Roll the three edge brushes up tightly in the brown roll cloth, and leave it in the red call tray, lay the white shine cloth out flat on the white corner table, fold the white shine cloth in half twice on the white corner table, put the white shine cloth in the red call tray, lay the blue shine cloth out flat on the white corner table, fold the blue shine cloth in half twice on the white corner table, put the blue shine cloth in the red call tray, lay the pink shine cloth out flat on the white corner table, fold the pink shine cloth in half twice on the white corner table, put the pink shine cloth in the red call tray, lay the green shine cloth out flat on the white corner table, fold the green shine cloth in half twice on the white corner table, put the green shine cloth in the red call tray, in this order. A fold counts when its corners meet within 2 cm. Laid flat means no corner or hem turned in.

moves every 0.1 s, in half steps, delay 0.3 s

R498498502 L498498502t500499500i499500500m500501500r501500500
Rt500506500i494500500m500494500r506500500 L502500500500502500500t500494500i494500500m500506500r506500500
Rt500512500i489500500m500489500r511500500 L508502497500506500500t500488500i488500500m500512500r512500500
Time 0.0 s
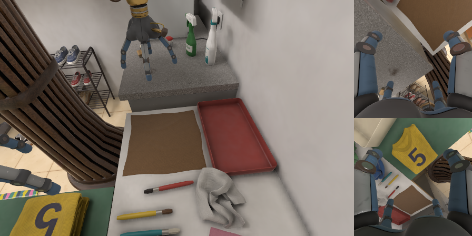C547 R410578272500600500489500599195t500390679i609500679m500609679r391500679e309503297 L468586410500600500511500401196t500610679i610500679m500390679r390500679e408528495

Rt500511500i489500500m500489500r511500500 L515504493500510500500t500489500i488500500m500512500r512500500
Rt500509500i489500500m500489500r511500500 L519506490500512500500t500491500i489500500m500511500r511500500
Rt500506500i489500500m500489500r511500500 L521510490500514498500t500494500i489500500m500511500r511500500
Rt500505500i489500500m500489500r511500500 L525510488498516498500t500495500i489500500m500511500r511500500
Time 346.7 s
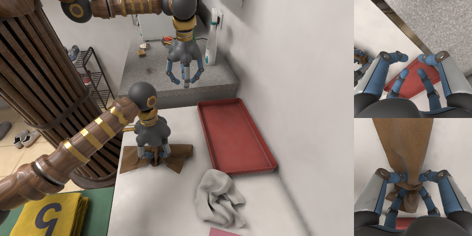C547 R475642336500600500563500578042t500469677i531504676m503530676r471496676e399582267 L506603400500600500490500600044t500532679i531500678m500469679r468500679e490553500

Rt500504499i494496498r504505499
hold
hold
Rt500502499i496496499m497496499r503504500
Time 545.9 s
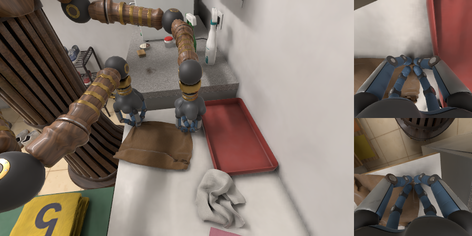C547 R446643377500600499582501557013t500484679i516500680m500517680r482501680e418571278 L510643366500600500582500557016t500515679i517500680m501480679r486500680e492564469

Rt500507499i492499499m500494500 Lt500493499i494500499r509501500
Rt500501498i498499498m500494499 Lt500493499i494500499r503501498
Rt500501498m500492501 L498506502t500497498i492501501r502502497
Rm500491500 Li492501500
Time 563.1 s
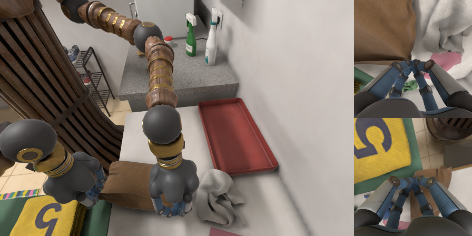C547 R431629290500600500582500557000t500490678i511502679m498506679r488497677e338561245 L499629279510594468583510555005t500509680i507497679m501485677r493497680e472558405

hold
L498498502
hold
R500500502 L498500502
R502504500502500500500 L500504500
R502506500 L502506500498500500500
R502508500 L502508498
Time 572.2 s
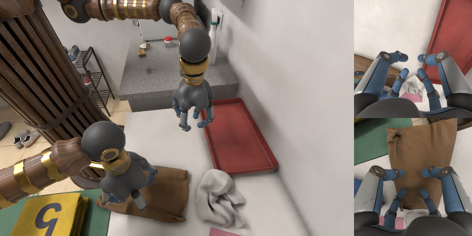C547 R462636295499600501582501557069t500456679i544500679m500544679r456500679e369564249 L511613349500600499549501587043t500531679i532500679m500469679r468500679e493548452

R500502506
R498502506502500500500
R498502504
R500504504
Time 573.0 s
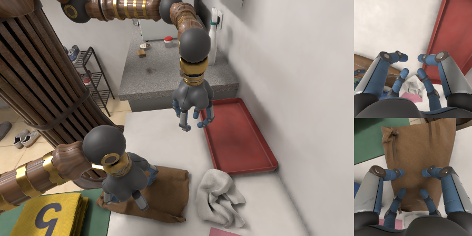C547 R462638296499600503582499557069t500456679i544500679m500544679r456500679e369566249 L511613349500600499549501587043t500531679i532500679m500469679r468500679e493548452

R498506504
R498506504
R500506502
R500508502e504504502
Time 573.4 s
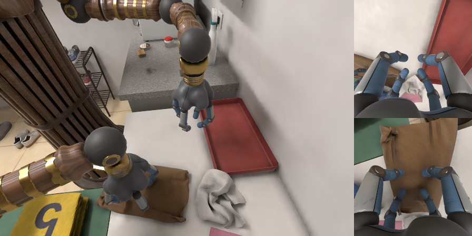C547 R462640296499600503582499557069t500456679i544500679m500544679r456500679e368567249 L511613349500600499549501587043t500531679i532500679m500469679r468500679e493548452

R498506502e506500502
R498504502e502500500
R498502502
R498502504
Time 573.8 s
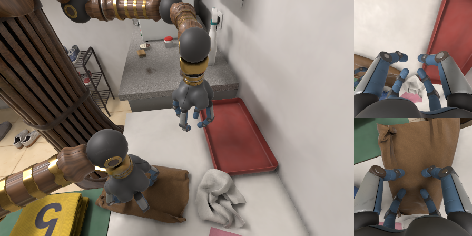C547 R462642296499600503582499557069t500456679i544500679m500544679r456500679e369568250 L511613349500600499549501587043t500531679i532500679m500469679r468500679e493548452

hold
hold
Rr500501500
hold
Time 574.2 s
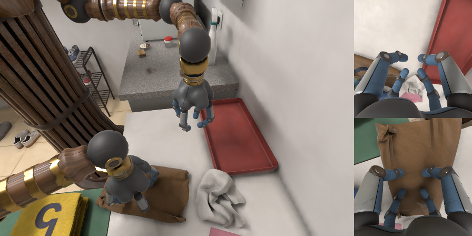C547 R462642296499600503582499557069t500456679i544500679m500544679r456499679e369568250 L511613349500600499549501587043t500531679i532500679m500469679r468500679e493548452

Rr499501500
R498498502502500500500
R498498504
R500498506
R500500506500500498500
R498500506502500498500
R498498506
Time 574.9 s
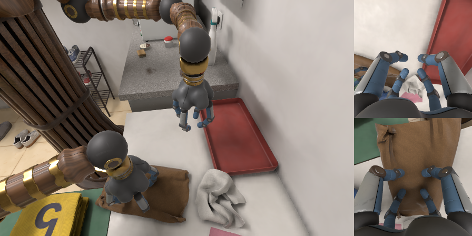C547 R462642296499600504582498557069t500455679i544500679m500544679r455500679e368568250 L511613349500600499549501587043t500531679i532500679m500469679r468500679e492548452

hold
R500500504502500498500t500498500i503500500m500503500r497500500
hold
R498500500502500500500t500498500i503500500
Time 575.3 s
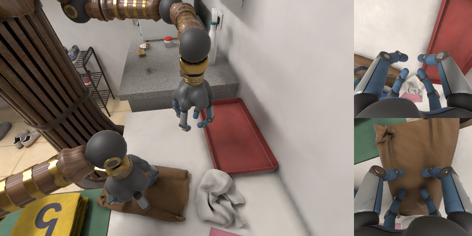C547 R462642297500600504582497557069t500455679i544500679m500544679r455500679e368569250 L511613349500600499549501587043t500531679i532500679m500469679r468500679e492548452

Rt500496500i505500500m500503500r495500500
R498500498t500495500i505500500
R498500498t500493501i507500500m500504500r492500501
R498500498t500494501i506500500r493500501
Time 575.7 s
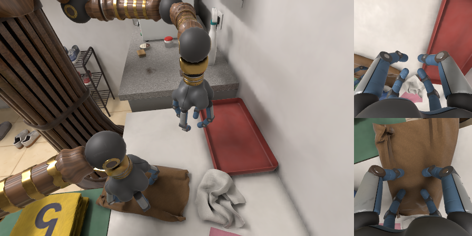C547 R463642297501600506582496557073t500454679i546500679m500547679r454500678e367569250 L511613349500600499549501587043t500531679i532500679m500469679r468500679e492548452

R498500498t500491501i508500500m500504500r490500501
R498500498
R498500498t500490500i507500500m500504499r489501500
R498500498t500491500i507501500m500504499r491501500
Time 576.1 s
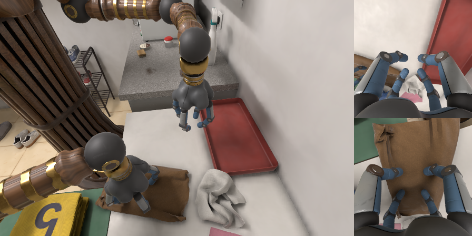C547 R462642296501600506582496557081t500450679i552500679m500550679r450499678e367569249 L511613349500600499549501587043t500531679i532500679m500469679r468500679e492548452

R498500498t500491500i508501500m500505500r491501500
R498500498498500500500t500492500i509501500m500506500r491501501
R498500498r492501501
R498500498t500496500i508501500m500505500r491500501
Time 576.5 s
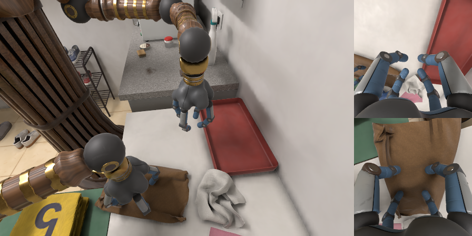C547 R462642296501600506582496557094t500441678i558500678m500554678r442500678e366569249 L511613349500600499549501587043t500531679i532500679m500469679r468500679e492548452

R498500498t500499500i503500501m500499500r496500501
R498500498t500502500i498500500m500495499r501499500
R498500498t500501500i500500501m500499500r500499500
R498500498500500500500t500502500i498500500m500498500r502499500
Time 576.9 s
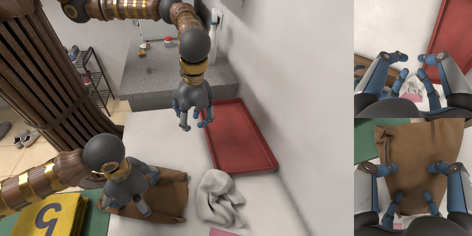C547 R462642295501600505582497557106t500434678i564500678m500560678r437501678e366569249 L511613349500600499549501587043t500531679i532500679m500469679r468500679e492548452

R498500498t500501500i499500500m500502500r500499500
R498500498t500500501i501500500m500506500r497499500
R498500498t500498501i503500501m500509501r495499501
hold
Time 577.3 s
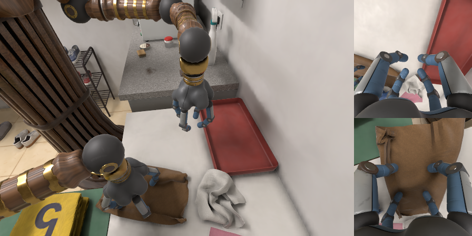C547 R462643294501600505582497557102t500436678i563500679m500557678r439501678e366569249 L511613349500600499549501587043t500531679i532500679m500469679r468500679e492548452

Ri502500500r495500501
Rt500498500r495500501
Ri502500500m501502500r494500501
Rt500498500i501500500m501503500r494499501
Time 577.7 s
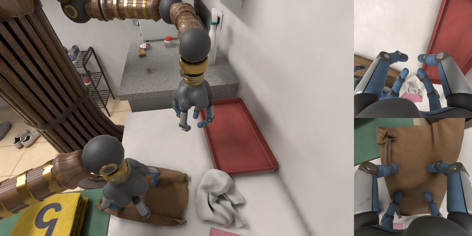C547 R462642294501600505582497557109t500435679i565500679m500564679r437500678e366569249 L511613349500600499549501587043t500531679i532500679m500469679r468500679e492548452

Rr494499501
Ri501500500r494499501
Rr493499501
hold
R498500502500500500500t500497500i504500500m501505500r490499501
R498496500498500500500t500490500i511500500m501512500r483499501
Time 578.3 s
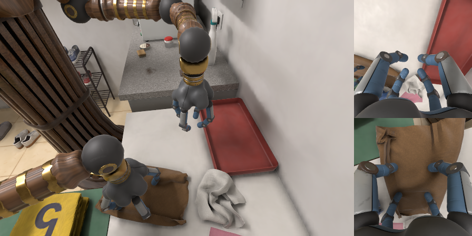C547 R462642294501600504582497557112t500434679i565500679m500565679r436500679e366569249 L511613349500600499549501587043t500531679i532500679m500469679r468500679e492548452

R498492498496500502500t500483499i519500499m501519499r476499499
R498486496494500502500t500483500i525500499m501525498r475499498
R498482498492500501500t500485500i526500498m500523498r485500499
R498482500492500501500t500490500i513500500m500513500r494500500
R498484500492500503500m499503501
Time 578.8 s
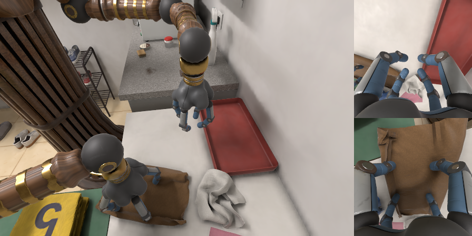C547 R462641293500600502582498557138t500421679i578500679m501579679r417500679e366567249 L511613349500600499549501587043t500531679i532500679m500469679r468500679e492548452

R500486500494500502500i497500501m499498501r501501500
R500488504494500500500
R498490504494500500500m500498500
R498490504494500500500
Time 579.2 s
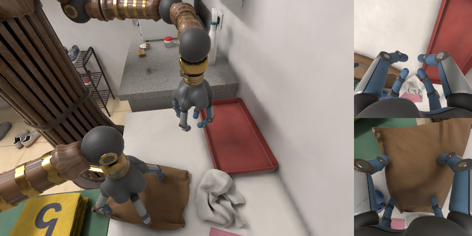C547 R462638292499600497582503557167t500408679i595500678m500595678r407499679e369564249 L511613349500600499549501587043t500531679i532500679m500469679r468500679e493548452

R498490506494500500500
R498490506494500502500
R500492506494500502500
R500492506494500500500
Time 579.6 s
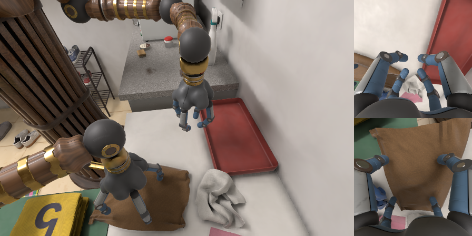C547 R462636292499600492582505557165t500408679i593500679m500593679r407500679e371562249 L511613349500600499549501587043t500531679i532500679m500469679r468500679e493548452

R498494506496500500500e514490503
R498494506496500500500
hold
R500496504498500500500
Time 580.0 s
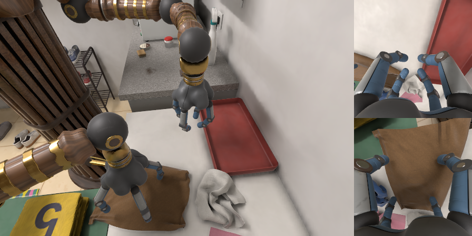C547 R462635293498599488582508557165t500408679i593500679m500592679r407500679e373560249 L511613349500600499549501587043t500531679i532500679m500469679r468500679e492548452

hold
R498496502
hold
hold
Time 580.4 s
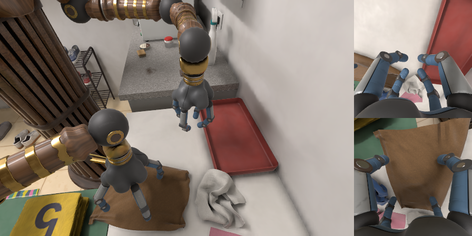C547 R462634294498599487582510556165t500408679i593500679m500592679r407500679e374559250 L511613349500600499549501587043t500531679i532500679m500469679r468500679e492548452

R500500504
R500502504
R498504504
R498506504
R498506504
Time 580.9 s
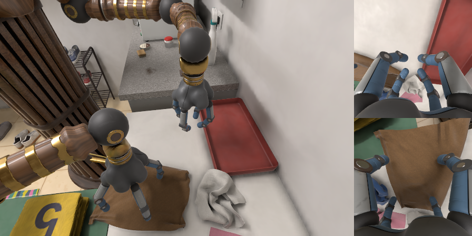C547 R462634294498599487582510556165t500408679i593500679m500592679r407500679e374559250 L511613349500600499549501587043t500531679i532500679m500469679r468500679e492548452

R500504504
R500504506
R498502506
R498500506
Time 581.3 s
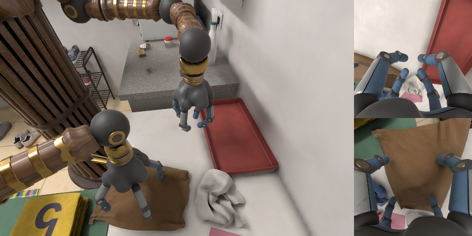C547 R462636294498599487582510556165t500408679i593500679m500592679r407500679e374560250 L511613349500600499549501587043t500531679i532500679m500469679r468500679e492548452

R499498508
R501498510
R501498510
R501500512i499500500
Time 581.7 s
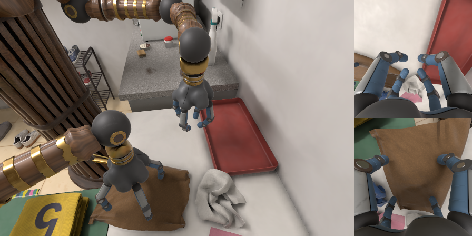C547 R462637295498599487582510556165t500408679i593500679m500592679r407500679e375560250 L511613349500600499549501587043t500531679i532500679m500469679r468500679e492548452

R501500514
R501498514m500500501
R501498516
R501500518
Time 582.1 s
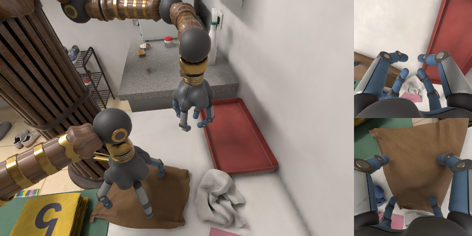C547 R463637297498599487582509556165t500408679i592500679m500592678r407500679e376561251 L511613349500600499549501587043t500531679i532500679m500469679r468500679e492548452

R501500518
R501498518
R501498518m501500500
R501498518
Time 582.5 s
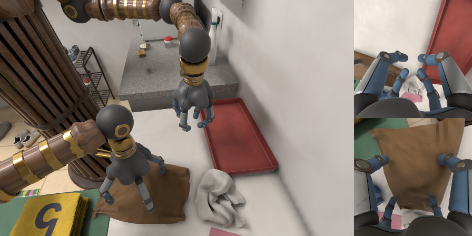C547 R463637300498599487582509556165t500408679i592500679m500592679r407500679e378561251 L511613349500600499549501587043t500531679i532500679m500469679r468500679e492548452

R501498518e519496507
R502500520
R502500520
R502500520i501500500m500500499
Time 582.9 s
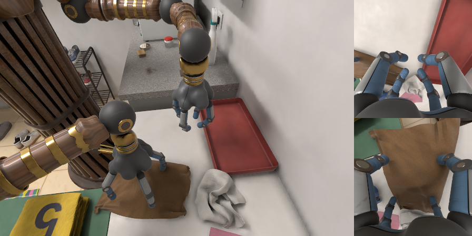C547 R464636303498599487582509556164t500408679i592500679m500592679r407500679e381561252 L511613349500600499549501587043t500531679i532500679m500469679r468500679e492548452

R501498518
R501498518
R501498518
R501498518
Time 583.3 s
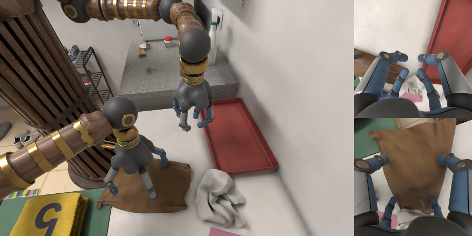C547 R464637307498599487582509556164t500408679i592500679m500592679r407500679e384561253 L511613349500600499549501587043t500531679i532500679m500469679r468500679e492548452

R501498518
R501500518
R501500516
R501502518
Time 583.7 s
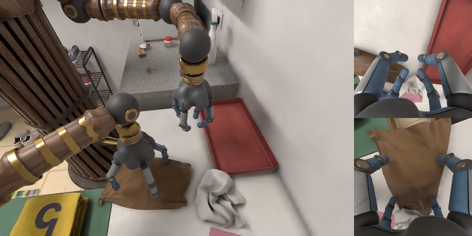C547 R465637311498599487582510556164t500408679i593500679m500592678r407500679e386562254 L511613349500600499549501587043t500531679i532500679m500469679r468500679e492548452

R502504520i499500500m500500501
R501504518
R501504512
R500504506
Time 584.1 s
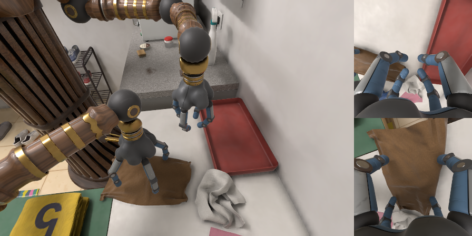C547 R466637314498599487582509556164t500408679i593500679m500592678r407500679e389563256 L511613349500600499549501587043t500531679i532500679m500469679r468500679e492548452

hold
hold
R498496502t500503500i497500500m499497500r504500500
R498492504496500502500t500508500i491500500m499492500r509500500
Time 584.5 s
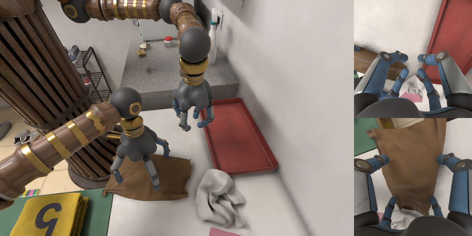C547 R466637316498599487582509557165t500408679i592500679m501593679r407500679e389564256 L511613349500600499549501587043t500531679i532500679m500469679r468500679e492548452

R500486506t500511500i488500500m500488500r513500500
R500484506t500509500i487500500m500488500r513500500
R500484504t500506500i487500500m500488500r513500500e510488503
R498488504t500504500i488500500m500488500r513500500e510486503
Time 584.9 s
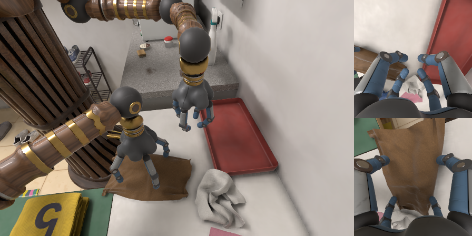C547 R466636317498599486582510557155t500413679i587500679m500588679r413500678e391563257 L511613349500600499549501587043t500531679i532500679m500469679r468500679e492548452

R498492502t500505500i488500500m500488500r513500500e506498504
R498498498t500507500i488500500m500488500r512500500e502502502
R498500494t500508500i488500500m500488500r512500500e498504500
R497498492502500500500t500510500i488500500m500488500r512500500e494506498
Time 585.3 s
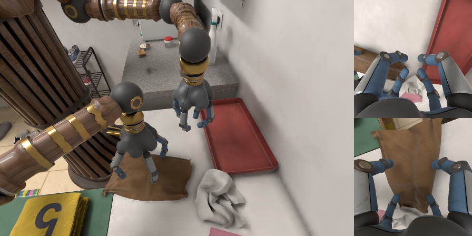C547 R466634317497599486582511557132t500422679i571500679m500573679r429500678e392560257 L511613349500600499549501587043t500531679i532500679m500469679r468500679e492548452

R497498490t500512500i488500500m500488500r512500500e492504497
R497500488504500500500t500512500i489500500m500488500r511500500e488504495
R495500486t500512500i495500500m500495500r504500500
R495500484504500500500t500512500i496500500m500495500r504500500
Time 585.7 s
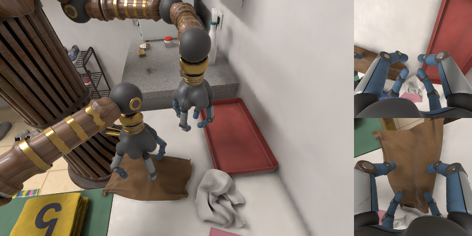C547 R466634315497599487582510557107t500432679i557500679m500559679r443500679e390561256 L511613349500600499549501587043t500531679i532500679m500469679r468500679e492548452

R495500486504500500500t500501500m500498500r501500500
R495498484504500500500t500504499i489500498m500489498r511500498
R495498484504500498500t500502500i499500500m500498500r501500500
R497500486504500498500t500504500
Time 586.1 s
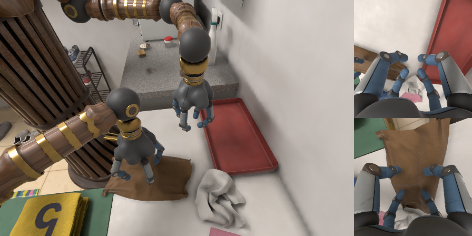C547 R465634312497599490582508557083t500448679i549500679m500551679r451500679e385562254 L511613349500600499549501587043t500531679i532500679m500469679r468500679e492548452

R497502490504500500500t500503501m500503501
R497500492504500500500t500504499i494500498m500493498r506500498
R498500494t500510497i484500495m500484495r516500495
R498502496504500500500t500501500i502500500m500501500r498500500
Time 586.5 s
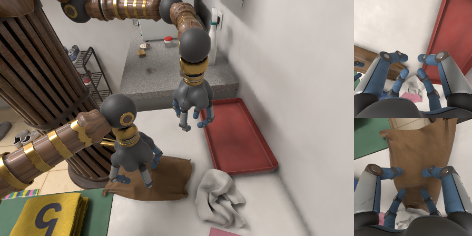C547 R465635308498600493582506557078t500450679i546500678m500547679r454500678e381563252 L511613349500600499549501587043t500531679i532500679m500469679r468500679e492548452

Ri507500502m500507502r493500502
R498500500502502498500
R498502502504502498500
R498502502504500500500r498500501
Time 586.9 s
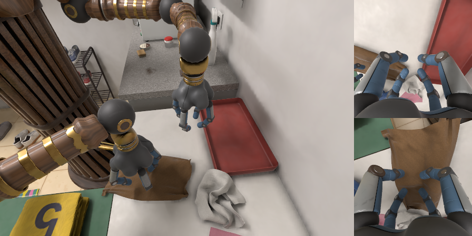C547 R464635307498600496582504557065t500455678i541500677m500540677r460500676e379564252 L511613349500600499549501587043t500531679i532500679m500469679r468500679e492548452

R500502502
R500502502504500500500
R498504504
R498504502504500498500
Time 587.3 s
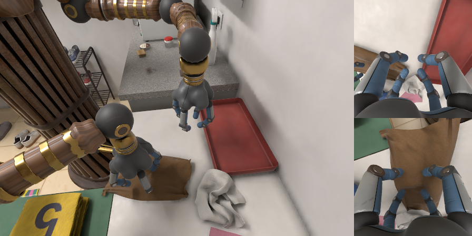C547 R464636307499600498582502557075t500453679i547500679m500547679r453500679e377565252 L511613349500600499549501587043t500531679i532500679m500469679r468500679e492548452

R498504502
R498504502502500500500
R498504502502500500500
R498504502502500500500
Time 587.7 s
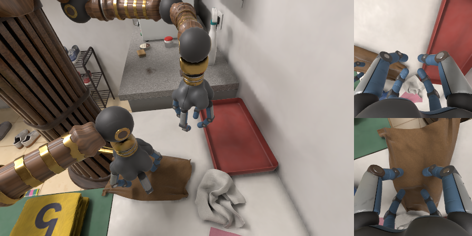C547 R464637307500600501582500557075t500453679i547500679m500547679r452500679e376567251 L511613349500600499549501587043t500531679i532500679m500469679r468500679e492548452

R498506502502500500500
R498506502
R498504504
R498504504
